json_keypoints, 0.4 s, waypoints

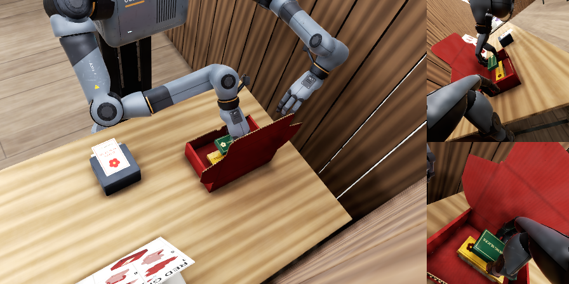R 515 85 112, 0 -1 -100, 100 -7 0, 50, tips 17 14 124, 27 80 125, 6 81 124, -16 80 121. L 503 337 136, -1 1 -100, -21 98 1, 87, tips 17 5 124, 28 -98 125, 6 -99 124, -17 -99 121. Base. Camera 891 -428 1055, -36 40 -84, 56 81 14
{"right": {"points": [515.7, 86.3, 232.1, 480.5, 87.9, 112.2, 550.1, 83.1, 112.0], "thumb": [16.6, 14.0, 123.7], "index": [26.6, 80.2, 124.7], "middle": [5.6, 80.5, 124.4], "ring": [-15.6, 80.3, 121.0]}, "left": {"points": [503.7, 335.3, 255.8, 491.6, 389.3, 136.5, 513.9, 284.1, 135.1], "thumb": [16.9, 5.3, 123.5], "index": [28.3, -98.3, 124.7], "middle": [5.6, -99.1, 124.4], "ring": [-17.2, -98.7, 120.9]}, "base": [0.0, 0.0, 0.000]}

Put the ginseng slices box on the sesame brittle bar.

{"right": {"points": [524.9, 83.6, 175.6, 498.1, 84.9, 55.6, 552.4, 81.7, 55.7], "thumb": [18.2, 37.8, 119.2], "index": [25.6, 65.8, 122.7], "middle": [5.6, 73.6, 123.4], "ring": [-15.6, 75.9, 120.5]}, "left": {"points": [503.3, 335.1, 256.0, 491.2, 389.1, 136.7, 513.5, 283.9, 135.4], "thumb": [17.0, 5.5, 123.3], "index": [28.8, -98.4, 124.7], "middle": [5.6, -99.8, 124.3], "ring": [-17.2, -98.8, 120.7]}}
